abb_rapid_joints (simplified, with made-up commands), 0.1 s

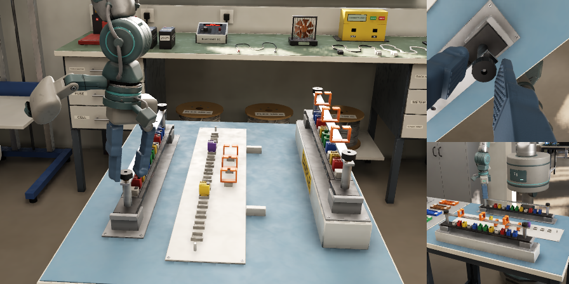R joints 3 51 110 -11 25 -125, 509 -48 109, -10 -7 -99, -74 -66 12, 32. Torso joints 411. Base. Camera 875 -800 504, -22 90 -38, 97 24 1
MoveAbsJ [3.4,50.9,109.8,-10.9,25.0,-125.1], v10, fine, tool0;
g_MoveTo 32.5;
Set_torso [410.5];
Set_base [0.0,0.0,0.0];

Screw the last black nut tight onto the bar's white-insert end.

MoveAbsJ [2.8,51.4,109.4,-12.5,25.2,-123.3], v80, fine, tool0;
g_MoveTo 15.5;
Set_base [0.0,-0.1,0.0];
